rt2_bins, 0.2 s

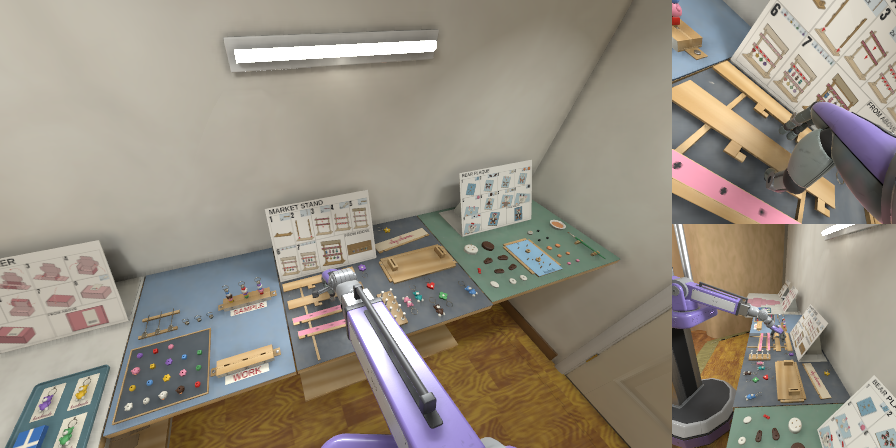R 615 213 28, 0 0 -100, 94 33 0, 56, tips 15 12 122, 24 83 123, 6 83 123, -9 31 79, -18 32 70. Base. Camera 40 174 876, 75 2 -66, 2 -100 0

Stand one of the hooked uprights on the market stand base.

0 128 128 122 128 128 128 101 128 128 128 128 128 128 128 128 128 128 128 128 128 128 128 128 128 128
